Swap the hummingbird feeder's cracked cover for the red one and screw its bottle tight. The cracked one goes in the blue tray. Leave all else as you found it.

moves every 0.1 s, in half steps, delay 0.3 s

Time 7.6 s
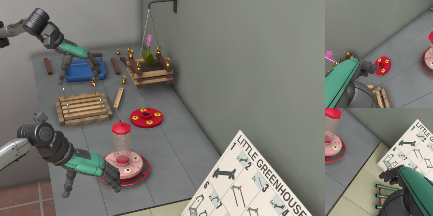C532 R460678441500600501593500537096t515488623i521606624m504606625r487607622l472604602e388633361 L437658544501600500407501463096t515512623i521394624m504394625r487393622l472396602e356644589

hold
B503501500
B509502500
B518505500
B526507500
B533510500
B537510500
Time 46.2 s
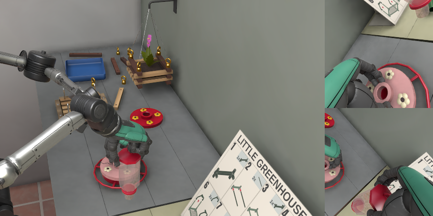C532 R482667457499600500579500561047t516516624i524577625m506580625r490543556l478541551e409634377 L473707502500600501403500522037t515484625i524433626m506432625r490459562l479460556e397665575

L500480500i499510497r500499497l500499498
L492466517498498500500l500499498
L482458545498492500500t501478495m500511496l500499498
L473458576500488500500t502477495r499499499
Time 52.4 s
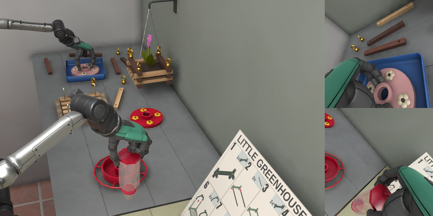C532 R482667457499600500579500561047t516516624i524577625m506580625r490543556l478541551e409634377 L418711673500600500427500431041t515487624i524432625m506430625r490457556l478458551e326644619

L528456406500526500500t500502500
L529458402500524500500t500498500r500500502l500500503
L530462400498524500500l500500502
L529464402498524500500r500500502
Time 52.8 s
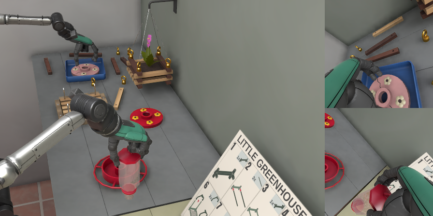C532 R482667457499600500579500561047t516516624i524577625m506580625r490543556l478541551e409634377 L421701665500600500419500441070t515498625i524413626m506413625r490459561l478460555e323640618

L532470400498526502500r500500502
L538474400500526500500r500500502
L542484399500526500500r500500502
L544490399498524500500r500500502
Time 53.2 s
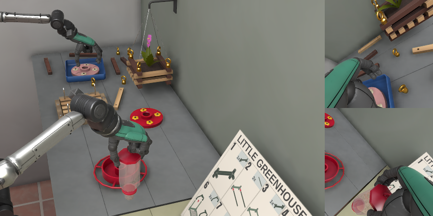C532 R482667457499600500579500561047t515516624i524577625m506580625r490543556l478541551e409634377 L427693645500600500411501455070t515496625i524411626m506411625r490459563l478461559e321638618

L546496401498524500500
L546498401498524500500e549520502
L546500401500526500500
L548500402500526500500
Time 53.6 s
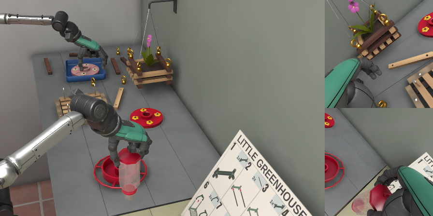C532 R482667457499600500579500561047t515516624i524577625m506580625r490543556l478541551e409634377 L433690628500600501405500470070t515496625i524411626m506411625r490459565l478461559e326641619

L546504401500524500500
L550500402500524500500
L553504405500526500500
L560510413500526500500e580524482
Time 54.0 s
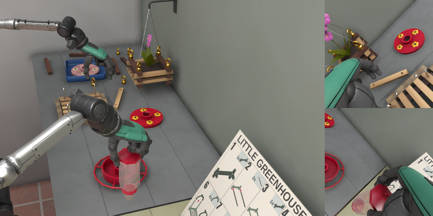C532 R482667457499600500579500561047t515516624i524577625m506580625r490543556l478541551e409634377 L444690605500600500401500489070t515496625i524411626m506411625r490459566l478461559e336646619

L570522429498528500500
L583530448498528500500
Rt503529493i498487498 L592542471500528500500
L594548490500526498500
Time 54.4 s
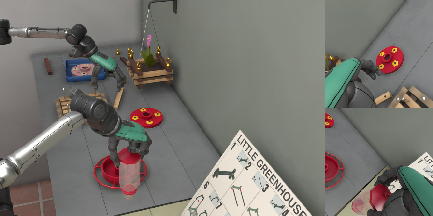C532 R482667457499600500579500561047t515516624i524577625m506580625r490543556l478541551e409634377 L455691586500600500400500506070t515496625i524411626m506411625r490459566l478461559e351652616

L596552502500524498500
L593550506500522498500
L578542507500518498500
L556532506500514498500
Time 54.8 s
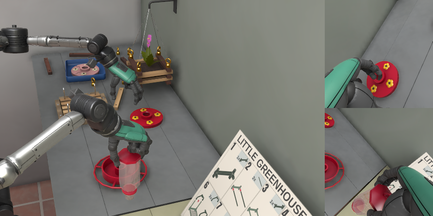C532 R482667457499600500579500561047t516516624i524577625m506580625r490543556l478541551e409634377 L473698579499600500403499526070t515496625i524411626m506411625r490459566l478461559e369657609

L530516504
L511504504
hold
L500500502500500498500
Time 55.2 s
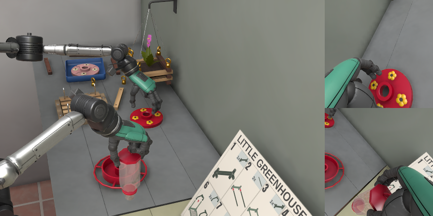C532 R482667457499600500579500561047t516516624i524577625m506580625r490543556l478541551e409634377 L487706579499600500407499538070t515496625i524411626m506411625r490459566l478461559e384659597

hold
hold
L498510502t500496500i500504500m500505500
L496518499498500500500
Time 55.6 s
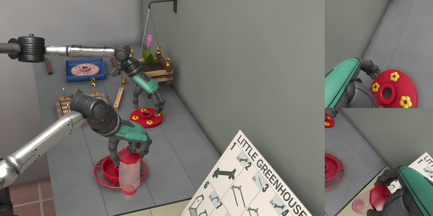C532 R482667457499600500579500561047t516516624i524577625m506580625r490543556l478541551e409634377 L490707580500600500408500539070t515496625i524411626m506411625r490459566l478461559e385659596

L496520499t500496500i500504500m500505500
L500514500t500496500i500505500m500505500
L500510500t500496500m500505500
L500508500t500496500i500505500m500505500
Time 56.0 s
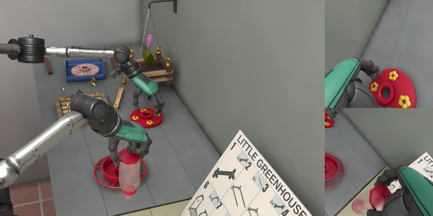C532 R482667457499600500579500561047t516516624i524577625m506580625r490543556l478541551e409634377 L490710580500600500408500540064t515493625i524414626m506415625r490459566l478461559e385660596

L498506500t500496500i500505500m500505500
L500506500t500496500i500505500m500505500
Lt500496500i500505500m500505500
L500502500t500496500i500506500m500505500
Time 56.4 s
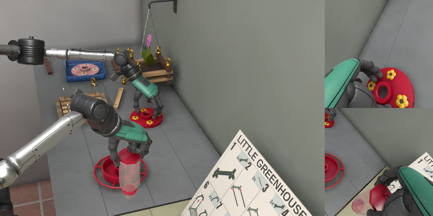C532 R482667457499600500579500561047t516516624i524577625m506580625r490543556l478541551e409634377 L490712580500600500408500540054t515488625i524419626m506421625r490459566l478461559e385661595

Lt500496500i500506500m500505500
Lt500495500i500506500m500505500
Lt500500499i500506500m501500500
Lt500495499i499503499m500503499
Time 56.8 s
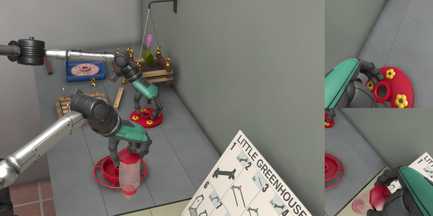C532 R482667457499600500579500561047t516516624i524577625m506580625r490543556l478541551e409634377 L490713580500600500408500540044t515484625i524425626m506426625r490459566l478461559e385661595

L500502500t501485498i499505499m500506498r500500498l501500498
Lt501482497i499506498m500507497r500500497
Lm500507498r500500497l501500497
Lt501483497i499508498m500508498r500500497
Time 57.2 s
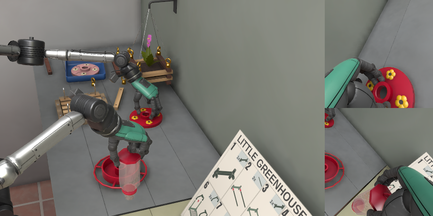C532 R482667457499600500579500561047t516516624i524577625m506580625r490543556l478541551e409634377 L490713580500600500408500540040t515484624i524431626m506429626r490459566l478461559e385661595

Lt501484497r500500497l500500498
L498500500r500500497l500500498
hold
Lr500500497l500499498
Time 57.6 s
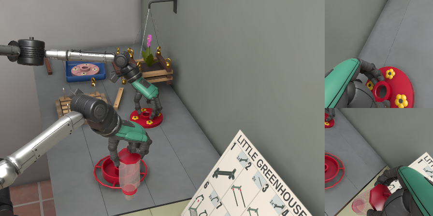C532 R482667457499600500579500561047t516516624i524577625m506580625r490543556l478541551e409634377 L490713580500600500408500540037t515481624i524430625m506429625r490460562l479461556e385662595

L500492500
L500476498
L494462478500498500500r500499498l500499498e495484513
L488458444500496500500e490486516
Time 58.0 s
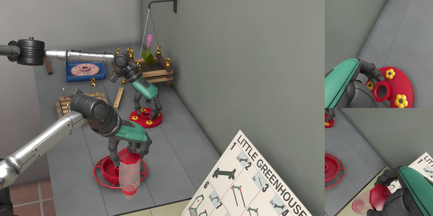C532 R482667457499600500579500561047t516516624i524577625m506580625r490543556l478541551e409634377 L490713580500600500408500540037t515481624i524430625m506429625r490460559l479460553e385662595

L479464416500494500500t501483497i498509498m500509497e491492512
L476466401500494500500t502480496i498510498m499510497r499499499l500499499
L477472399500494500500t502478495i498511497m499511496
L477480397500494500500t502477495m500511496r499498499
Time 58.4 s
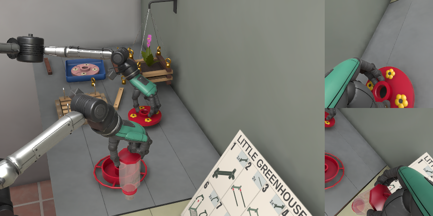C532 R482667457499600500579500561047t516516624i524577625m506580625r490543556l478541551e409634377 L488708575500600500408500538037t515481624i524430625m506429625r490459557l478459551e384659597

L477484397500492500500
L477490397500492500500r500499500
L478496395500494502500
L478500395500494502500e528506467
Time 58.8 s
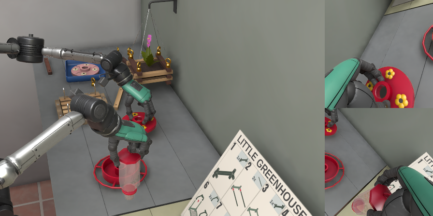C532 R482667457499600500579500561047t516516624i524577625m506580625r490543556l478541551e409634377 L484702553501600500406500534036t515481624i524431625m506430625r490457556l478458551e384659597

L478500395500494500500e528504463
L480500395500494500500e530506457
L480502395500494500500e531510449
L478504395500492500500e532510446
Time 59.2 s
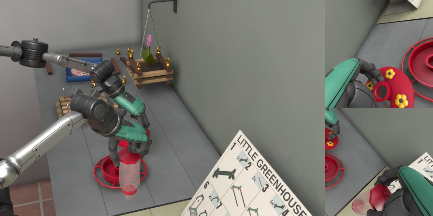C532 R482667457499600500579500561047t516516624i524577625m506580625r490543556l478541551e409634377 L479701531500600500404500529036t515482624i524431625m506430625r490457556l478458551e388661592

L479502406
L485500425500496500500
L491500455500496500500
L494500480
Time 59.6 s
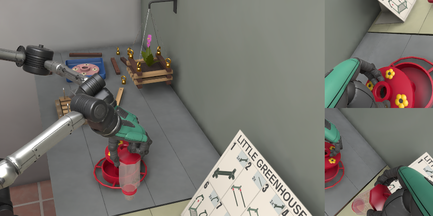C532 R482667457499600500579500561047t516516624i524577625m506580625r490543556l478541551e409634377 L476702513500600500403500525036t515482624i524431625m506430625r490457556l478458551e394663582

hold
L500498500
L500498500
hold
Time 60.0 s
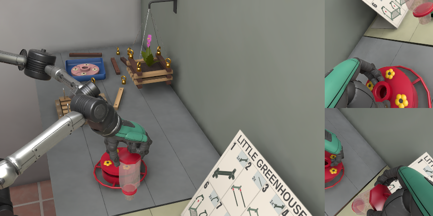C532 R482667457499600500579500561047t516516624i524577625m506580625r490543556l478541551e409634377 L473702502500600500402500522036t515482624i524431625m506430625r490457556l478458551e398664575

hold
L500500500
L498506502
L498510502
L498510502
L498510500t501477495
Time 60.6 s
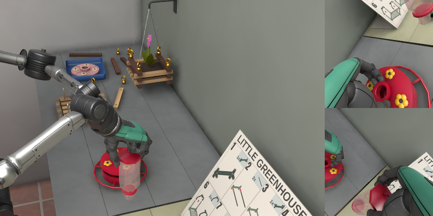C532 R482667457499600500579500561047t516516624i524577625m506580625r490543556l478541551e409634377 L473702502500600500402500522036t515482624i524431625m506430625r490457556l478458551e398664575

L498510500
L498510502500500498500
L500510502
L500510500
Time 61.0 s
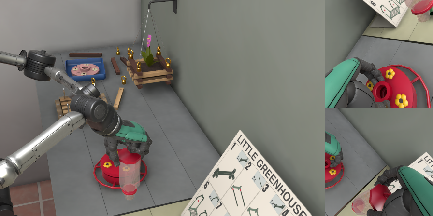C532 R482667457499600500579500561047t516516624i524577625m506580625r490543556l478541551e409634377 L473704502500600500402500522036t515482624i524431625m506430625r490457556l478458551e397665575

L500510500
L498510500
L500510500
L500508500
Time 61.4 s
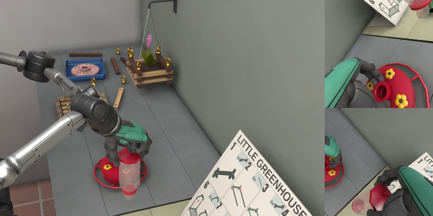C532 R482667457499600500579500561047t516516624i524577625m506580625r490543556l478541551e409634377 L473707502501600500402501522036t515482624i524431625m506430625r490457556l478458551e396666576

L500498500
hold
hold
hold
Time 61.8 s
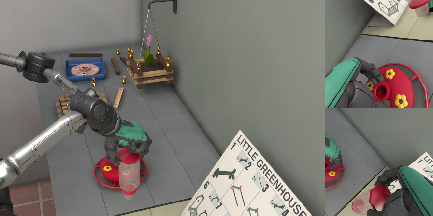C532 R482667457500600500579500561047t516516624i524577625m506580625r490543556l478541551e409634377 L473708502501600500403501522036t515482624i524431625m506430625r490457556l478458551e396666575

L498500502
hold
Lt501481496i499508498m500509497
L500498500t500493499i500503499m500503499
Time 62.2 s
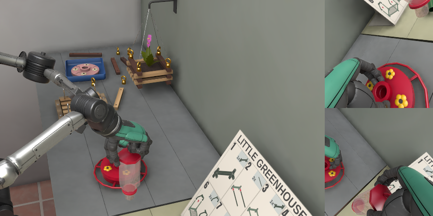C532 R482667457499600500579500561047t516516624i524577625m506580625r490543556l478541551e409634377 L473708502501600500402501522036t515482624i524431625m506430625r490457556l478458551e396666575

Lt500501500i500499500m500499500
L500496500t500501500m500499500
Rt501529493 Lt500502500i500498500m500499500
L500494500t500502500i500498500m500498500
L500492500t500504500i500494500m500494500r500501501l500500501
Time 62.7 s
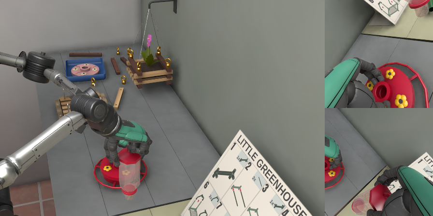C532 R482667457499600500579500561047t516516624i524577625m506580625r490543556l478541551e409634377 L473708502501600500402501522039t515483624i524430625m506429625r490457556l478458551e396666575

L500488500t500508500i500488500m500489500r500502504l500502504
L498486500498500502500t500512500i500484500m500485500r500501503l501503504
L499488504487500503500t500513500i499485500m500485500r500501506l501501503
L498494508474500505500t500508500
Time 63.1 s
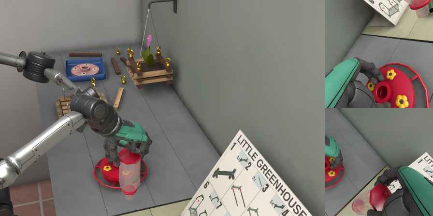C532 R482667457499600500579500561047t515516624i524577625m506580625r490543556l478541551e409634377 L473707502501600500402501522045t515486624i524426625m506426625r490457556l478458551e396666575

L500498510464498505500t500503500r500500504l500500502
R499498504 L498500508462498504500r500500502
R493498521500494500500 L498500508462498504500r500500502l500500502
R488500545498488500500 L498502508462498504500
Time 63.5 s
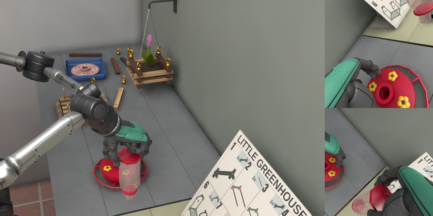C532 R482667457499600500579500561047t515516624i524577625m506580625r490543556l478541551e409634377 L473705502500600495402501522075t515499625i524409625m506409626r490459561l478460555e395667578

R482500572498480500500 L500502508462498506500r500500502l501500502
R479500590498476498500 L500502508462500506500r500501501
R477502597498474498500 L500502508462500506500
R477502599498472498500 L499504506464498505500l500501501
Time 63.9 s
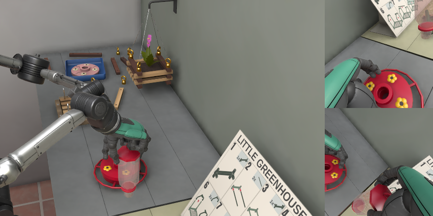C532 R481667461499600500577501564047t515516624i524577625m506580625r490543556l478541551e411632378 L473705503496594466402504520078t515500625i523407625m506407625r490459565l478460557e388672582

R477504599500472500500e555458549 L499508506471498504500e478516508
R475506597500474500500t503529493 L499514506479498502500
R480510584500478498500 L499516504
R483516568500480498500 L498516502496500501500
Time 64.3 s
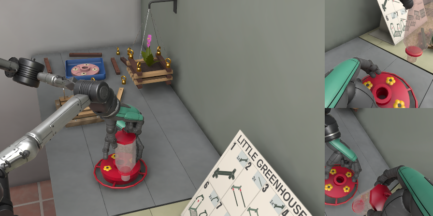C532 R477668477500600498566501575047t515516624i524577625m506580625r490543556l478541551e421625386 L473705504493584446402504519078t515500625i523407625m506407625r490460566l479460559e383677584

R488516548500484498500
R490512535500488500500
R496508518
R501502506
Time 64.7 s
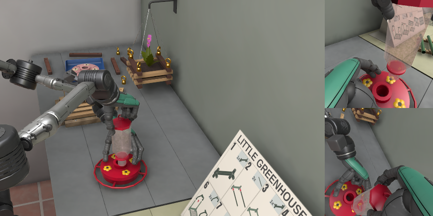C532 R472670497501600498551502586047t515516624i524577625m506580625r490543556l478541551e431619396 L472707504493576436402506518078t515500625i523407625m506407625r490460566l478461559e380679585

hold
hold
R498498502
R497500505 Lm499500500
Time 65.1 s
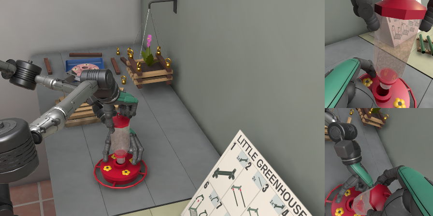C532 R471673501501600497546502589047t515516624i524577625m506580625r490543556l478541551e434619399 L472707504493576435402506518078t515500625i523407625m507407625r490460566l478461559e380679585

R496502509
R498504510 Lt500500499
R498506508
R499508506
R499510504
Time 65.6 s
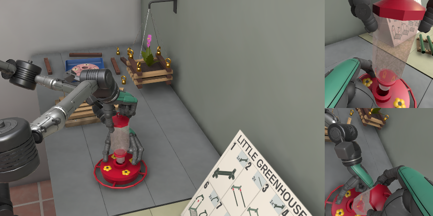C532 R470673502501600498546502589047t515516624i524577625m506580625r490543556l478541551e434619400 L472707504493576435402506518078t515500625i523407625m507406625r490460566l478461559e380679585

R500510502 Lt500500501
R500510500 Lm498500501
R500510500
R500510500e500494502
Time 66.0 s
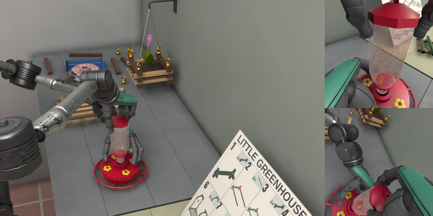C532 R470674503501600498546502589047t515516624i524577625m506580625r490543556l478541551e435619401 L472707504493576435402506518078t515500624i523407625m507406625r490460566l478461559e380679585

R500510500e500494502 Lm499501501
R500510500
R500512500
R500512500 Lm499501500
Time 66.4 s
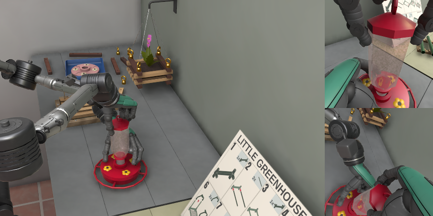C532 R470677504501600498546502589047t515516624i524577625m506580625r490543556l478541551e435619401 L472707504493576435402506518078t515500625i523407625m506406625r490460566l478461559e380679585

R500512500
R500508500
R500498500 L500500500500500500500
hold
